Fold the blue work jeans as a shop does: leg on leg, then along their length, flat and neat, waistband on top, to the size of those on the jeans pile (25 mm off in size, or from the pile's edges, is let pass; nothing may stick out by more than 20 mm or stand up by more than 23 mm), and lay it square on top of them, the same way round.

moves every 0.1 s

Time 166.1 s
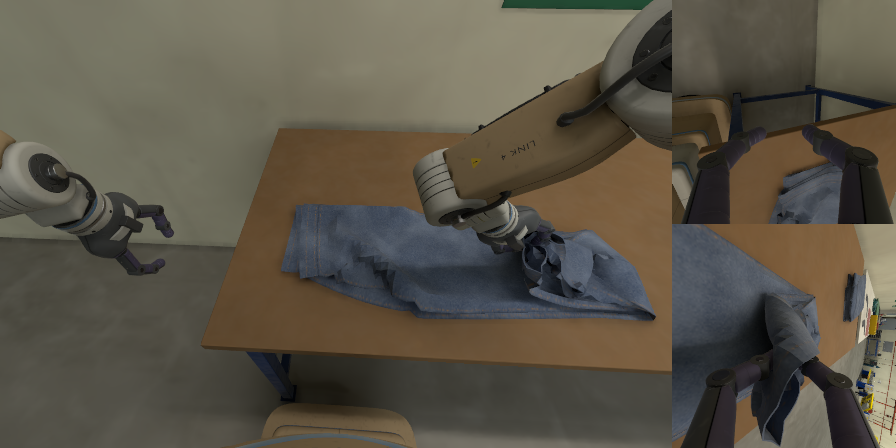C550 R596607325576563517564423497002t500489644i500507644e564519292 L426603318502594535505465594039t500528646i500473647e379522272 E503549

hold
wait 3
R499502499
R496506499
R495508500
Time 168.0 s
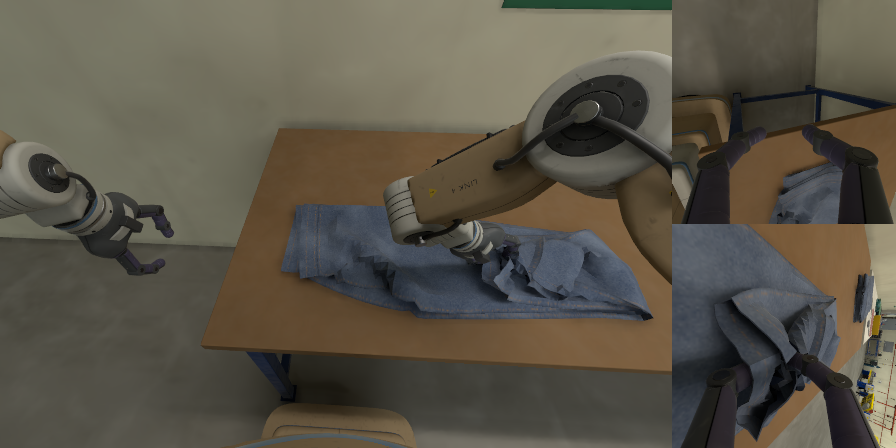C550 R588618326576563517564423497003t500488645i500508645e558532293 L426603318502594535505465594039t500528646i500473647e379522272 E503549

Rt500501499i500500499
Rt500497501i500507501
Rt500497501i500507502
Rt500497501i500506502
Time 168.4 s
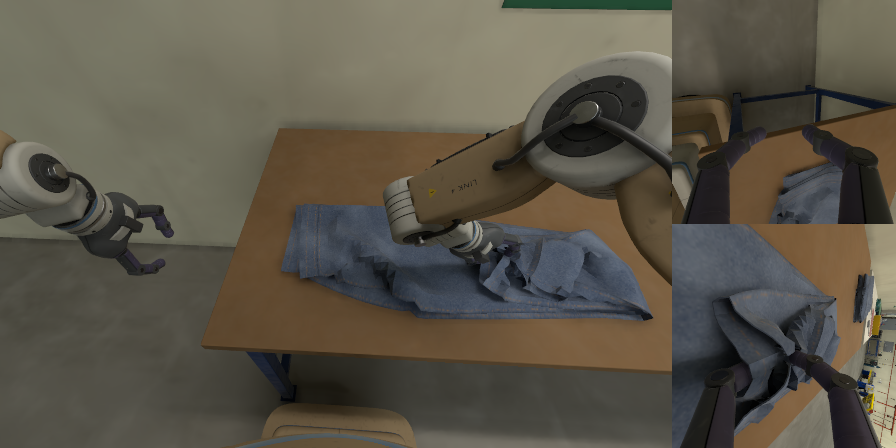C550 R588618326576563517564423497013t500485646i500514646e558532293 L426603318502594535505465594039t500528646i500473647e379522272 E503549

Rt500494501i500506501
Rt500494500
Rt500497500
hold
Rt500498500i500504500
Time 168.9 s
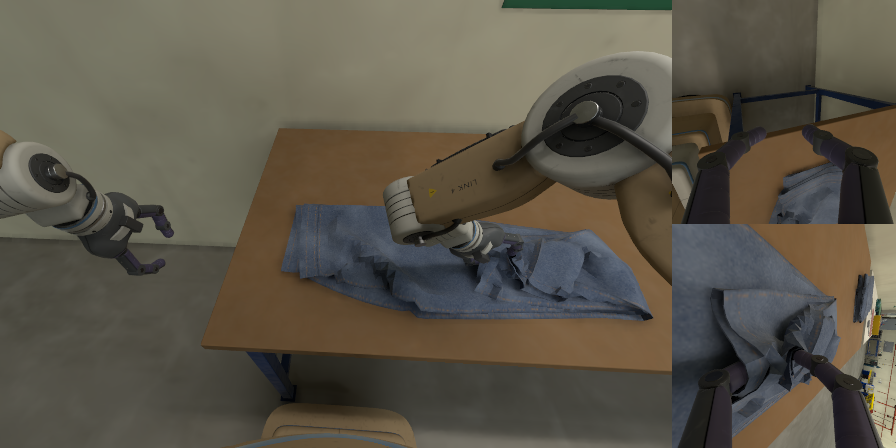C550 R588618326576563517564423497023t500479646i500519647e558532293 L426603318502594535505465594039t500528646i500473647e379522272 E503549

R500499499
hold
hold
R499498498500500501500t500498500i500503500
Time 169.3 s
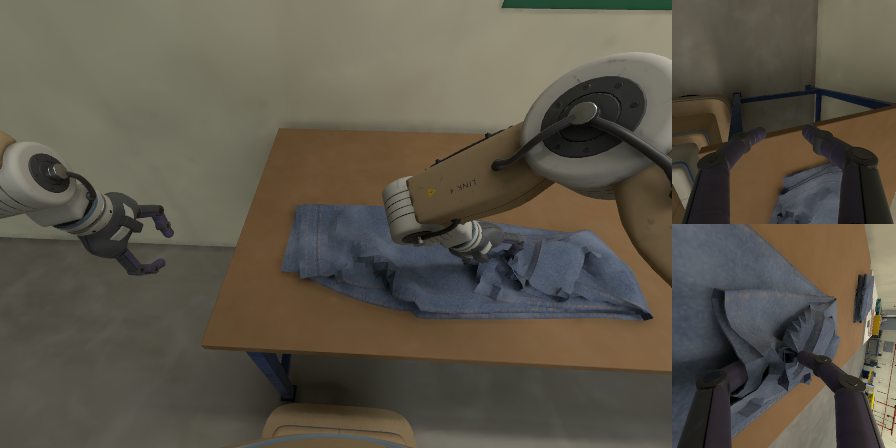C550 R587618326576563517564423497029t500477646i500522647e557532293 L426603318502594535505465594039t500528646i500473647e379522272 E503549

R495497499500500503500
R490496500500500505500t500497500i500503500
R482494501500500507500
R477493501500500508500t500497500i500503500
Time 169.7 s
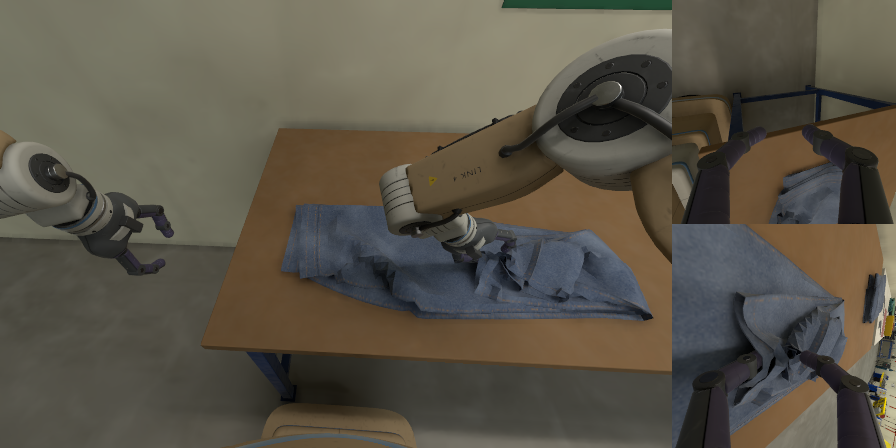C550 R581617326570569517570429497035t500474647i500525647e558529293 L426603318502594535505465594039t500528646i500473647e379522272 E503549

R477491500501500508500
R481490499501500507500t500498500i500503500
R490490498500501508500
R497489497500501509500t500498499i500502499
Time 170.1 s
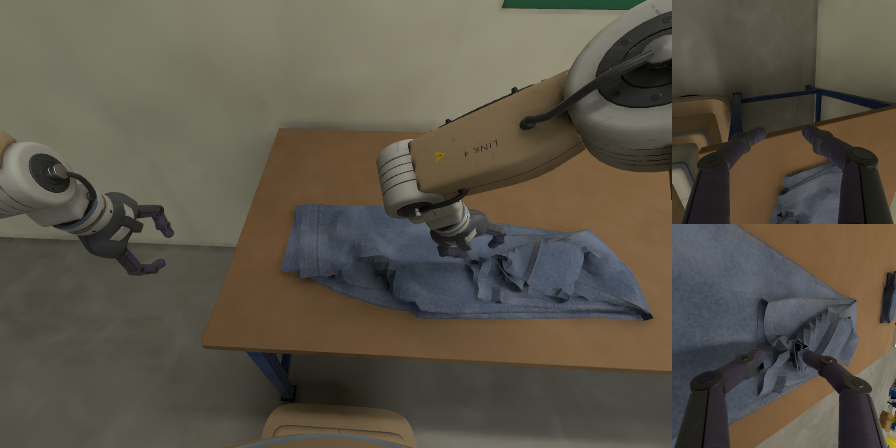C550 R574613326562577517578438496041t500471647i500528647e559523292 L426603318502594535505465594039t500528646i500473647e379522272 E503549

R503486496501500509500
R504484496501500509500t500498500i500502500
R505482495500500510500
R506482495500500509500
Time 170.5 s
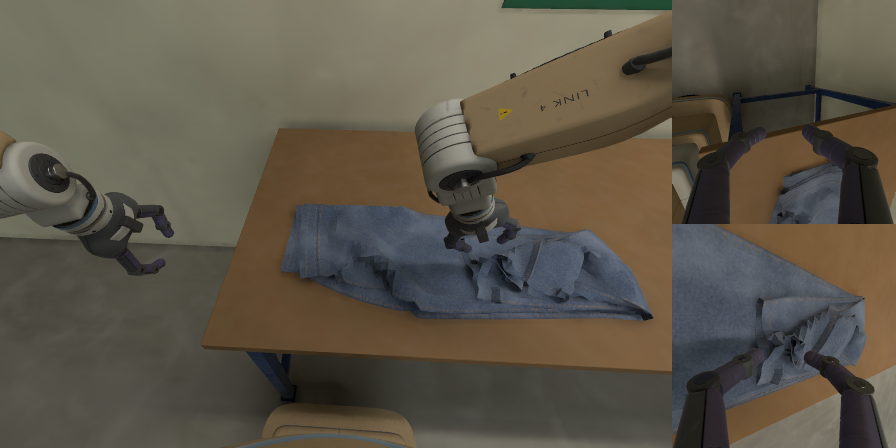C550 R575607325551584518586449496045t500469646i500530647e571514290 L426603318502594535505465594039t500528646i500473647e379522272 E503549

R509480495501500509500i500501500
R510480495500500508500t500499500i500502500
R511480495500500508500
R512479495500500507500t500499500
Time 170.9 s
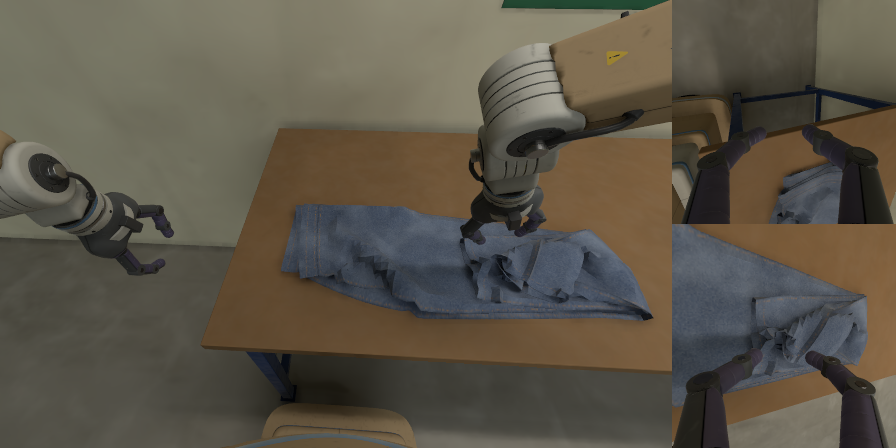C550 R579598323540590519592460496047t500468646i500532647e585505286 L426603318502594535505465594039t500528646i500473647e379522272 E503549

R514479494500500507500t500499500e526484485
R514480495500501507500t500499500i500501500
R515480495500501506500
R515481494500500505500t500499500i500501500
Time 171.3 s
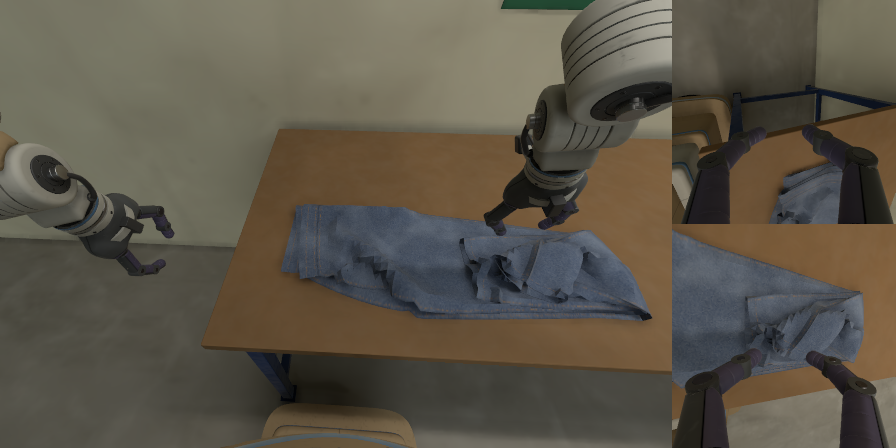C550 R584591322531593519595469495049t500467646i500532647e596499278 L426603318502594535505465594039t500528646i500473647e378522272 E503549

R515482494500500505500
R514485495500500505500
R509491497
hold
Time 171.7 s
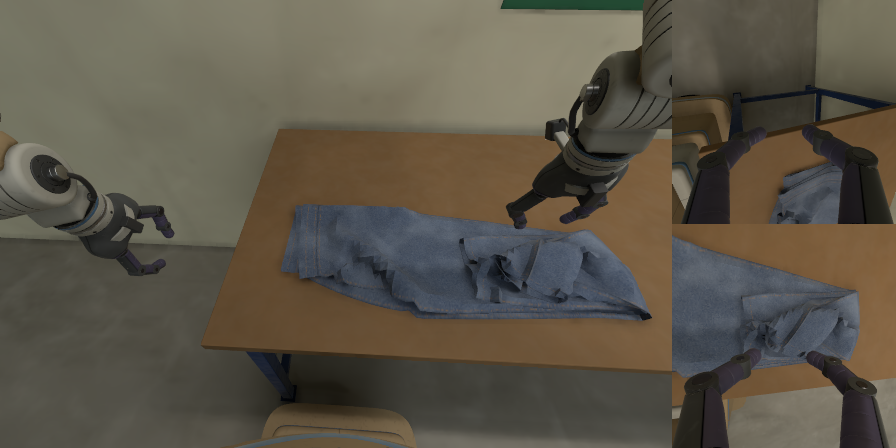C550 R588586320526595519597475496049t500467646i500533647e605497272 L425603318502594535505465594039t500528646i500473647e378522272 E503549

hold
hold
R502503498500503501500t500506500i500494500
R504508498500505503500t500504499i500494499
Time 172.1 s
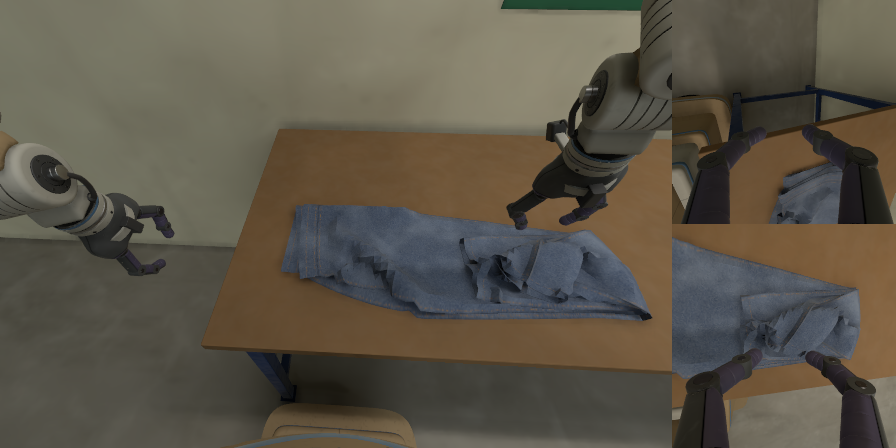C550 R589587320526595518597475493044t500470646i500530647e605497273 L426603318502594535505465594039t500528646i500473647e379522272 E503549

R506511498499507504500t500515496i500478494
R507512498499508504500t500505500i500495500
R507514498499509504500t500502501i500498501
R507515498499509505500t500504500i500494499
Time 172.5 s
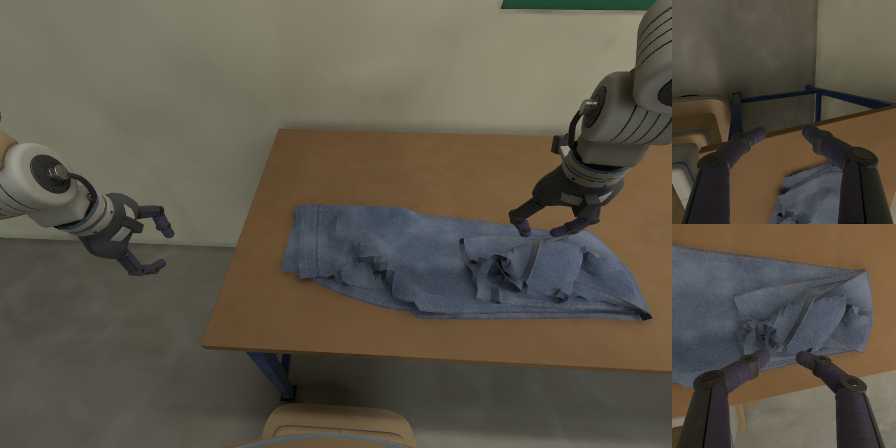C550 R591593320522597513596481481028t500477646i500521646e608502274 L426603318502594535505465594039t500528646i500473647e378522272 E503549

R508517498498510506500t500518493i500473489
R509518498498510506500t500505499i500493499
R509519498498511506500t500493503i500511504
R509518498499511506500
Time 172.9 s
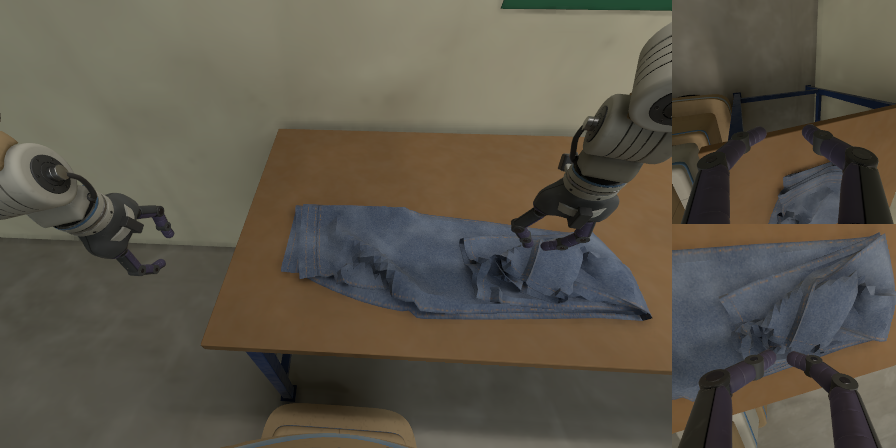C550 R595602319514599507594489466017t500481645i500515645e613508275 L426603318502594535505465594039t500528646i500473647e378522272 E503549

R509518497499511505500t500494502e513521502
R509518497498511505500
R508517498498510506500
R507515498499509505500
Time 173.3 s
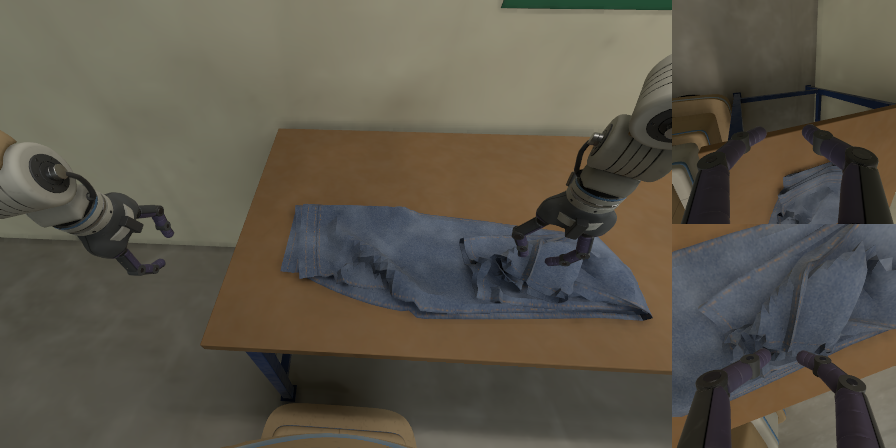C550 R598609319508600503588494454027t500478646i500521646e619516275 L425603318502594535505465594039t500528646i500473647e378522272 E503549

R507514497499509505500
R506512498499508504500e509518500
R505511498499506504500
R505509498499505503500
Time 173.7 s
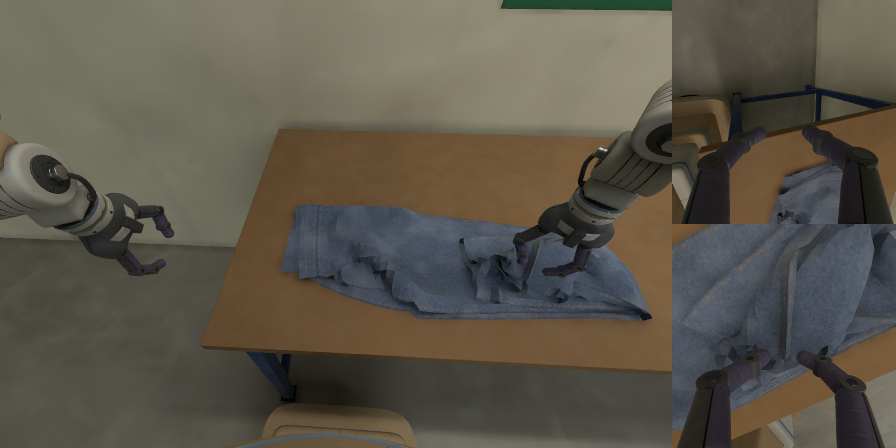C550 R600615318501600500583499444028t500477646i500522647e623523274 L425603318502594535505465594039t500528646i500473647e378522272 E503549

R503504499
hold
R499499498501501500500
hold
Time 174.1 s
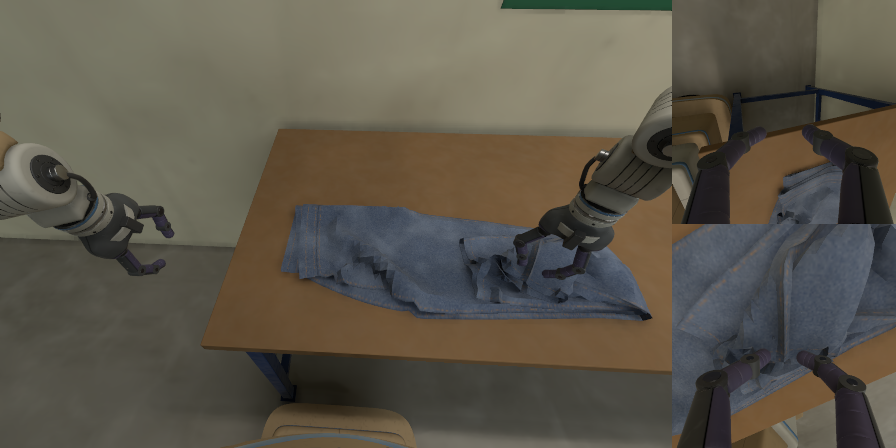C550 R601617318500600500581500441028t500477646i500522647e624524274 L425603318502594535505465594039t500528646i500473647e378522272 E503549

R500499499500500500500
hold
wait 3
R500498499
R499498499
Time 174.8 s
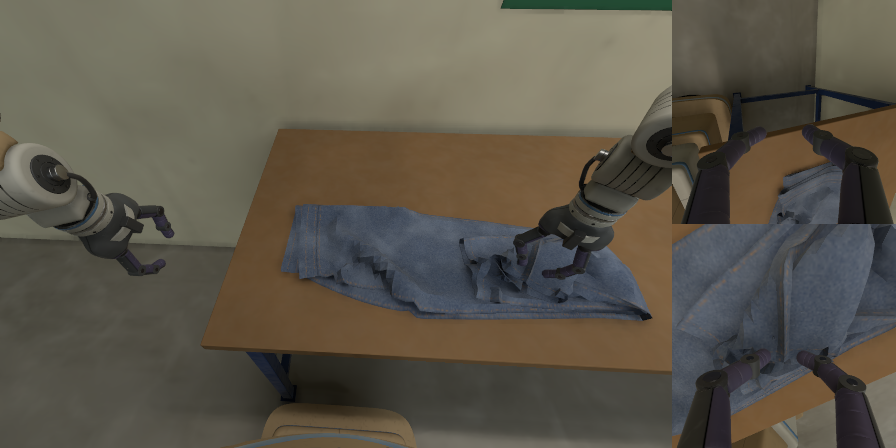C550 R601617318500600500581500441028t500477646i500522647e623524274 L425603318502594535505465594039t500528646i500473647e378522272 E503549

hold
hold
hold
R500501499
R500503499
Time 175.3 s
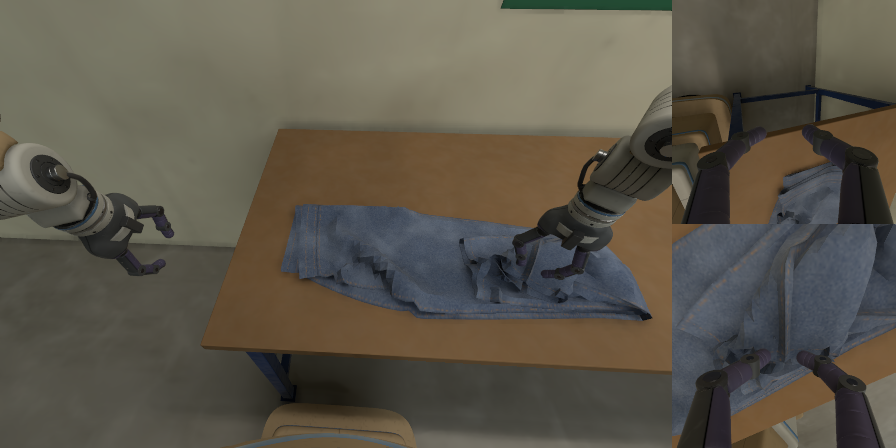C550 R601617318500600500581500441028t500477646i500522647e623524274 L425603318502594535505465594039t500528646i500473647e378522272 E503549

R500505499
R500506499
R500506499
R500507499500499500500
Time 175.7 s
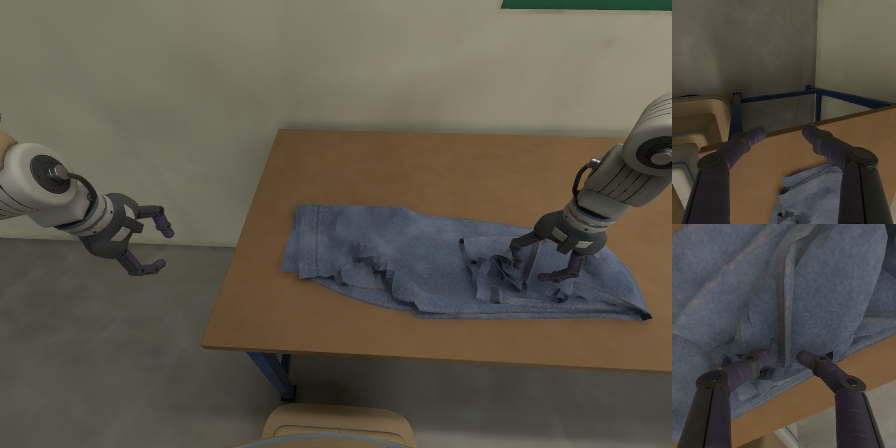C550 R601620318500600500581500441028t500477646i500522647e623526275 L425603318502594535505465594039t500528646i500473647e378522272 E503549

R500507499
R500506499
R500505498e500508502
R500504498e502511501
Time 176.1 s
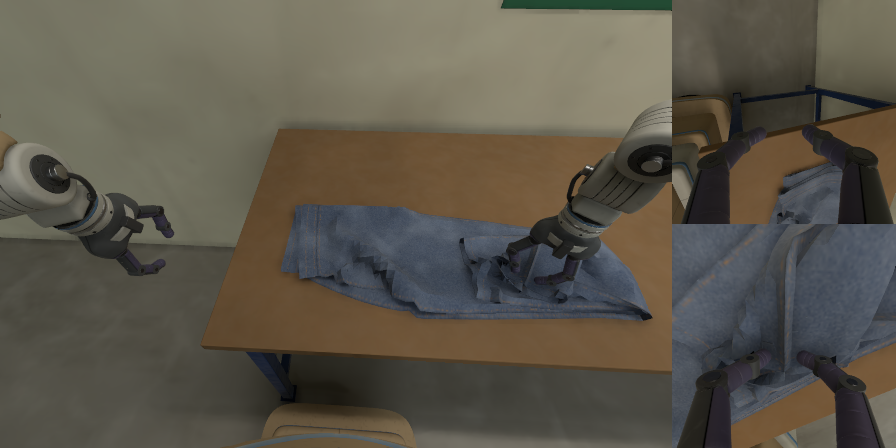C550 R601623318500600500581500442028t500478646i500522647e623528276 L425603318502594535505465594039t500528646i500473647e378522272 E503549

hold
hold
R500499499
Rt500506498i500491497
Rt500520492i500472488
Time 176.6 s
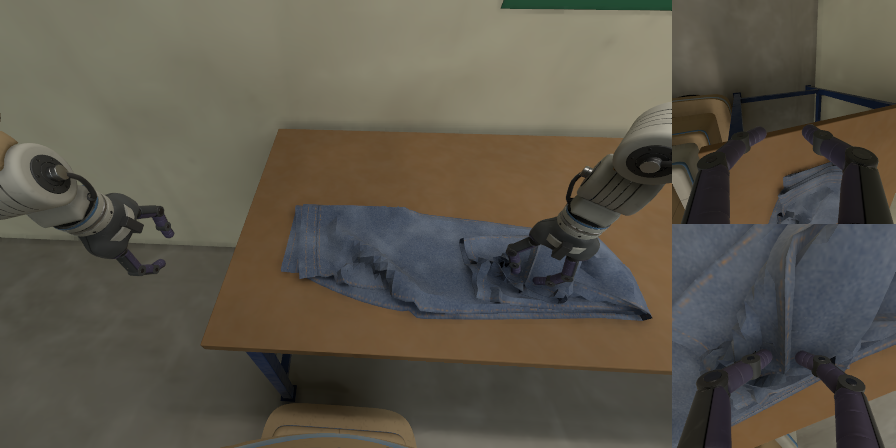C550 R601624318500600500581500442019t500481645i500517645e624530276 L425603318502594535505465594039t500528646i500473647e378522272 E503549

Rt500530485i500459476
Rt500527485i500464476
Rt500524487i500468479
hold
Rt500524486i500468478
Rt500525485i500467477
Rt500526484
hold
Ri500466476
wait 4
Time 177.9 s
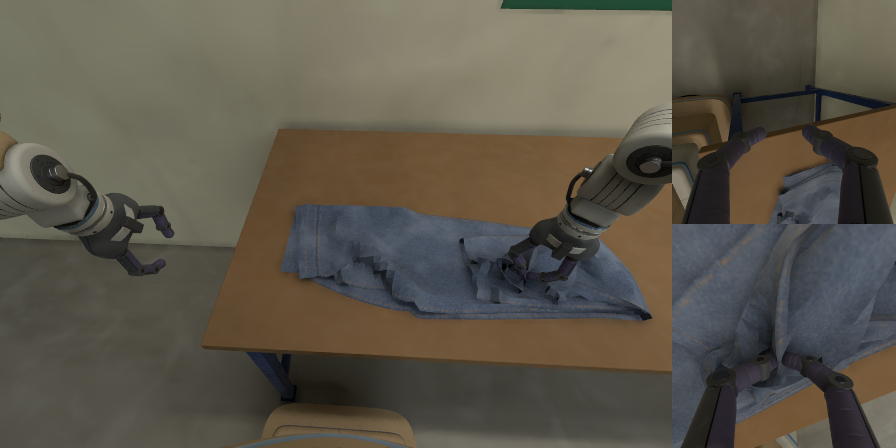C550 R601624318500600500581500442000t500490643i500505641e624530276 L425603318502594535505465594039t500528646i500473647e378522272 E503549

R498494500500502500500
R496490501500505500500
R495488502500506500500
R494486503500506500500
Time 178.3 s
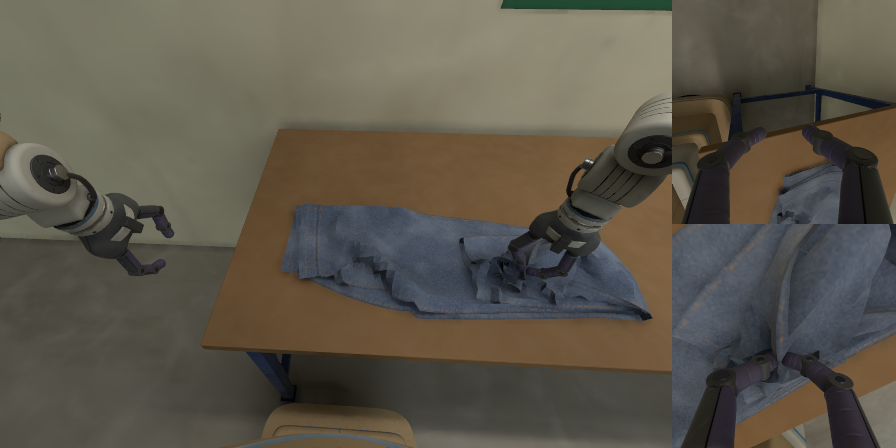C550 R599620319500600500577500436000t500490643i500505641e623528276 L425603318502594535505465594039t500528646i500473647e378522272 E503549

R494485504500507500500
R494486504500508500500
R493486504500509500500
R493486505500509500500
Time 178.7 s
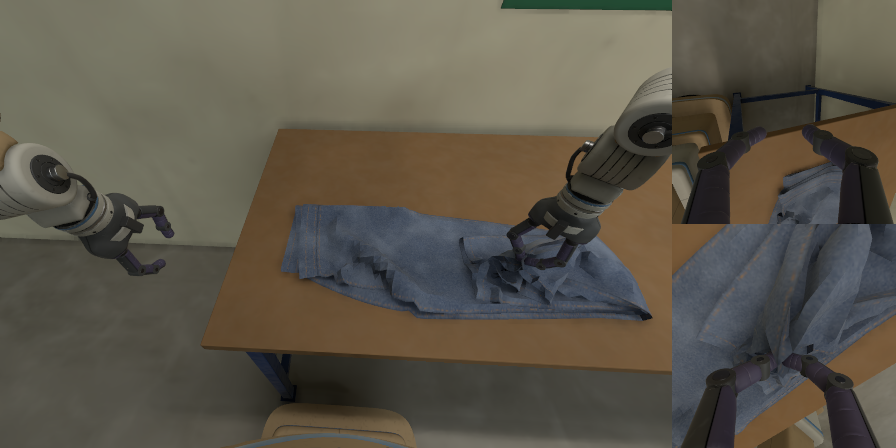C550 R596614321500600500568500427000t500490643i500505641e621526277 L425603318502594535505465594039t500528646i500473647e378522272 E503549

R493486506500510500500
R493487506500510500500
R493489507500510500500e487491507
R492490507500511500500e486490507
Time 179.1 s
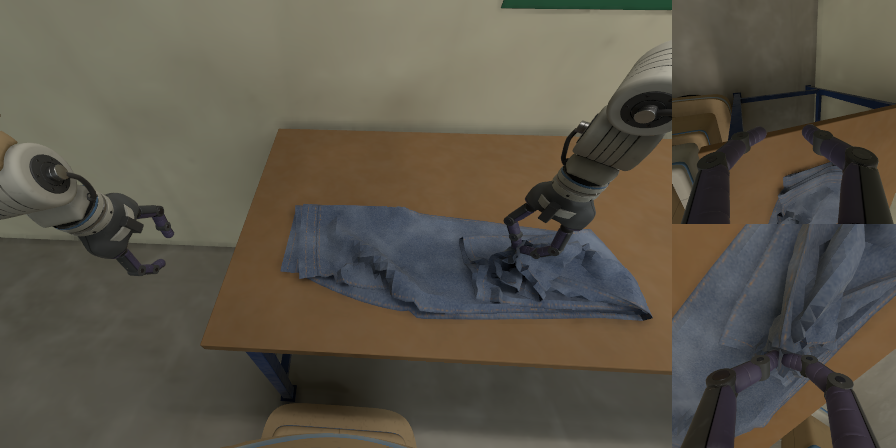C550 R593609325500600500556500417000t500490643i500505641e617522279 L425603318502594535505465594039t500528646i500473647e378522272 E503549

R493492508500511500500e487496508
R494495508500511500500e488499508
R494498509500512500500
R494499509500512500500t500527483
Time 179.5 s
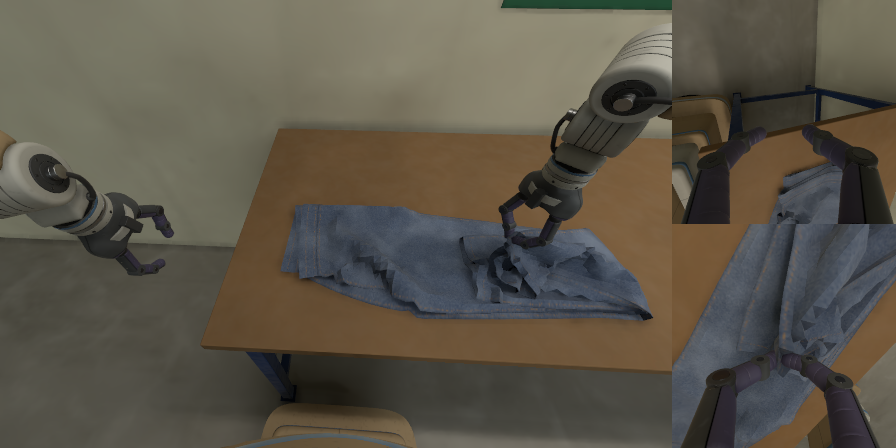C550 R590608329500600500541500409000t500490643i500505641e612521282 L425603318502594535505465594039t500528646i500473647e378522272 E503549

R494500509500511500500
R494501510501511500500
R495502511501511500500
R496503511501510500500
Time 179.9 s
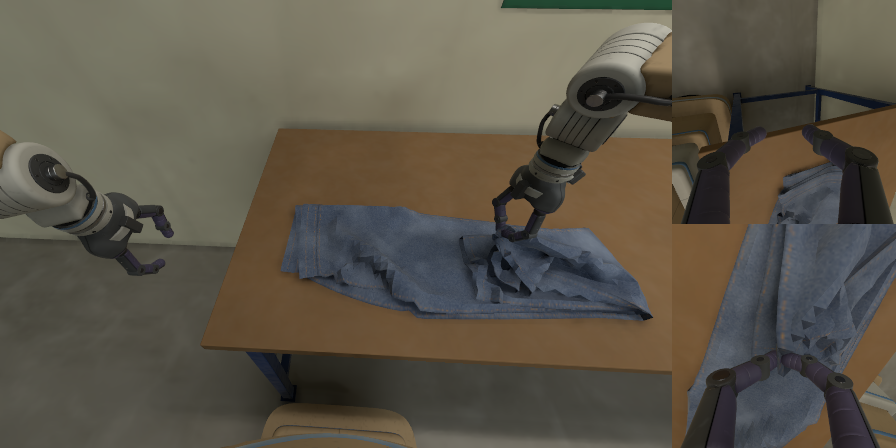C550 R588609334500600500525500403000t500490643i500505641e608523285 L425603318502594535505465594039t500528646i500473647e378522272 E503549

R496504510500510500500
R496505510500510500500
R497506509501509500500
R498506509501508500500
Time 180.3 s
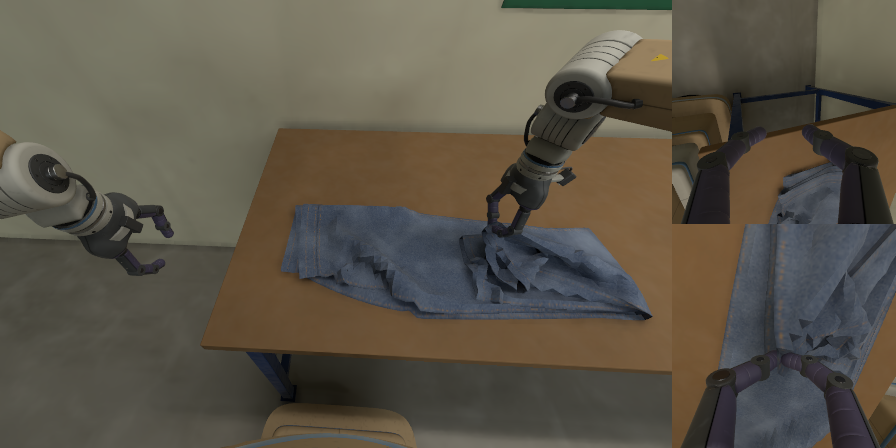C550 R586612339500600500511500401000t500490643i500505641e603526288 L426603318502594535505465594039t500528646i500473647e378522272 E503549

R498506508500508500500
R498506508500507500500
R498506507501506500500
R499505505501505500500
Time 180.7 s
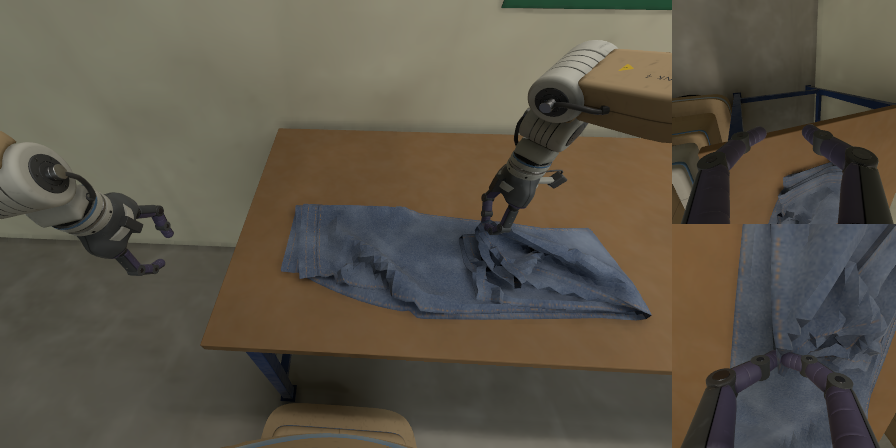C550 R585615343499600500501500400000t500490643i500505641e597529291 L426603318502594535505465594039t500528646i500473647e378522272 E503549

R500502502500503499500
R500500500
hold
hold
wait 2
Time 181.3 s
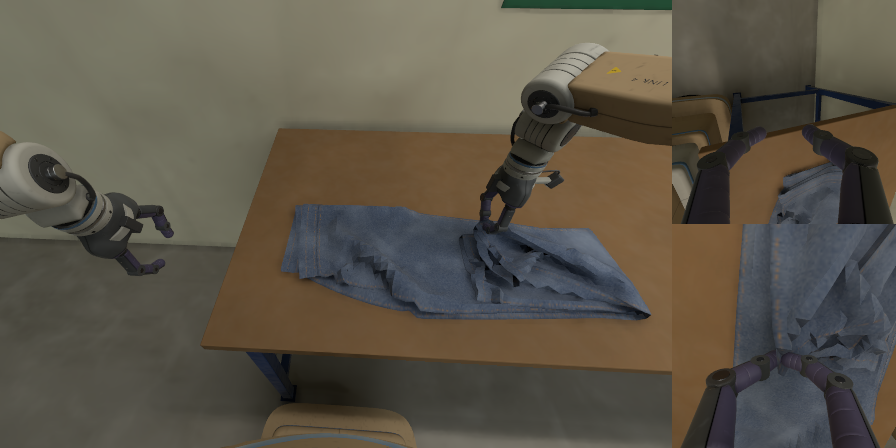C550 R585616344500600500499500400000t500490643i500505641e595530292 L426603318502594535505465594039t500528646i500473647e378522272 E503549

R501499497
hold
hold
R500499498500501501500
